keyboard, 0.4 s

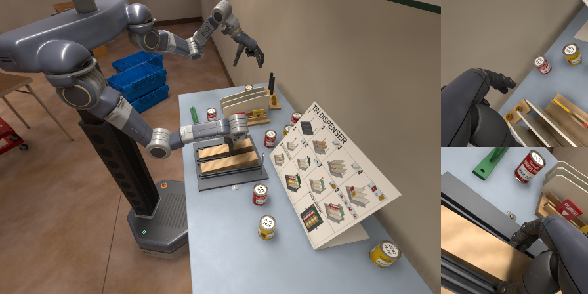R 5 677 701, 1 100 -1, -17 1 98, 44, tips 15 16 124, 24 75 125, 7 75 125, -10 42 56, -22 42 51. L 104 421 979, 0 100 0, -99 0 17, 96, tips 15 12 123, 24 -105 124, 6 -106 125, -10 -40 71, -22 -39 64. Base. Camera 720, -4 69 72, 100 5 0

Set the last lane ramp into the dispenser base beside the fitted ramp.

R> f1 thumb -2 -28 6 index 1 16 3 middle 0 16 4 L> f3 w3 e5 x19 thumb 0 -14 1 index 0 17 1 middle 0 14 0 ring 0 -1 -4 little 0 -1 -2
